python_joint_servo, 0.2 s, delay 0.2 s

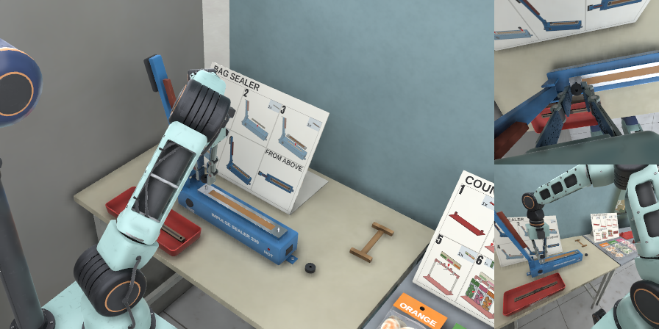R joints 16 36 51 96 -31 63 -139, 505 171 124, -1 0 -100, 4 -100 0, 24. Torso joints 286. Base. Camera -425 -657 1143, 63 47 -62, 61 -80 1
arm.servo_j([0.283, 0.633, 0.883, 1.674, -0.539, 1.104, -2.418])
arm.gripper.move(0.024)
torso.move(0.286)
base.move(0.000, 0.000, 0.000)

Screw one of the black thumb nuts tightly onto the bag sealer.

arm.servo_j([0.270, 0.657, 0.863, 1.695, -0.562, 1.060, -2.401])
arm.gripper.move(0.014)
